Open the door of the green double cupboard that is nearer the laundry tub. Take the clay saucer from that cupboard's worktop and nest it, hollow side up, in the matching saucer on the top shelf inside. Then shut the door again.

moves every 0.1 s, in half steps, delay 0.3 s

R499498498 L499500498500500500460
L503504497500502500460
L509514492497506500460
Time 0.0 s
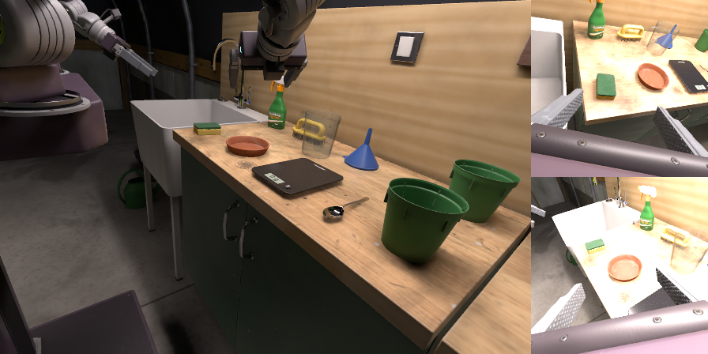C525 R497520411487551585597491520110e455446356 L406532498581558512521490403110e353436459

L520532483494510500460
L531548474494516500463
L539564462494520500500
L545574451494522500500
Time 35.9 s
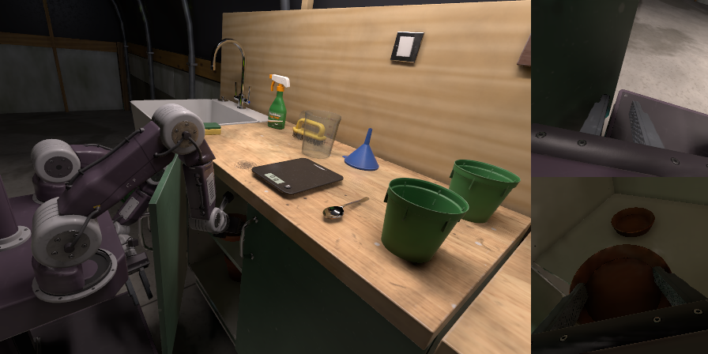C525 R485647452523561576597492477102e456544390 L417703412555556438425500433033e407612479

R509496523485464436500
R509494523486464434500
R508492522484464432500
R507492523484464432500
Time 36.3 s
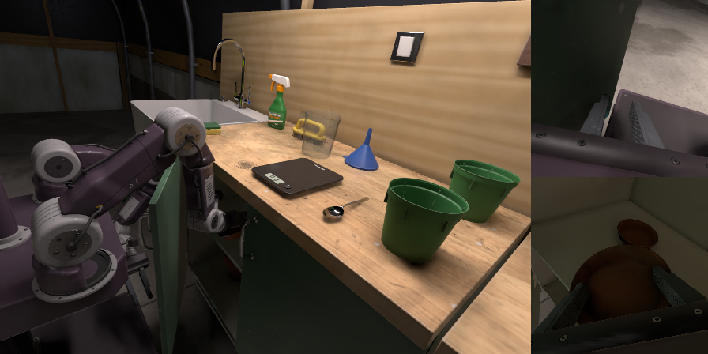C525 R487648456529557577589454500101e456547394 L417703412555556438425500433033e407612479

R508490525484466432500
R505490525484466432500
R505490525486466431500
R505490525486466431500
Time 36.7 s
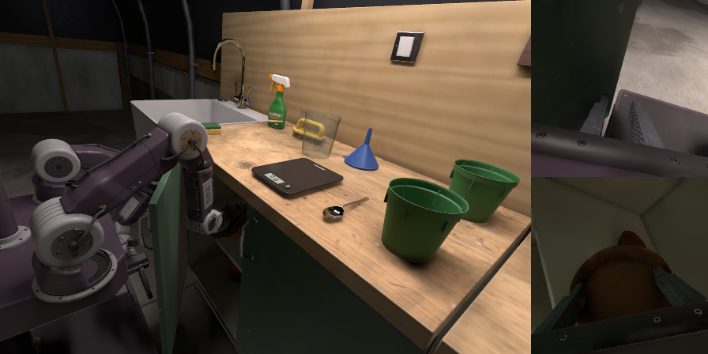C525 R489648462535550579553419527101e456551398 L417703412555556438425500433033e407612479

R504490526484468432500
R504490526484470432500
R504492526486470431500
R502492524485468429500
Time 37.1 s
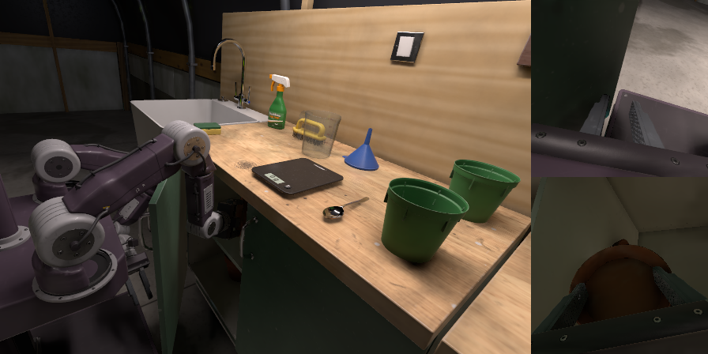C525 R491646467538540583499410544101e456556402 L417703412555556438425500433033e407612479

R502492527486470431500
R502492527487472432500
R501496523489474441500
R501496520491478450500
